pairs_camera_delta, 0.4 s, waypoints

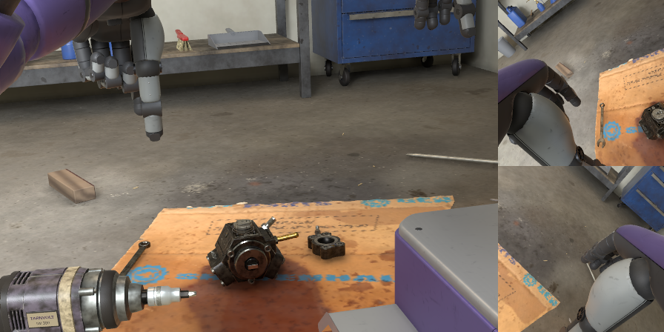R 403 -296 1349, 6 95 29, -16 -28 95, 168, tips 26 -18 216, 37 182 218, 7 183 219, -22 184 213, -49 181 180. L -174 -90 1099, 9 93 34, 29 31 -91, 93, tips 27 2 218, 27 -159 219, 11 -76 130, -17 -70 116, -37 -69 105. Camera 598, -6 -95 -30

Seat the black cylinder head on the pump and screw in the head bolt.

L: position x=+63 y=-17 z=+32 rotation rx=+5.0 ry=-13.4 rz=-7.5 grip=-29 thumb thumb_x=+0 thumb_y=-20 thumb_z=+0 index index_x=+0 index_y=+21 index_z=+0 middle middle_x=+0 middle_y=+0 middle_z=+1 ring ring_x=+0 ring_y=+0 ring_z=+0 little little_x=+1 little_y=+0 little_z=+0
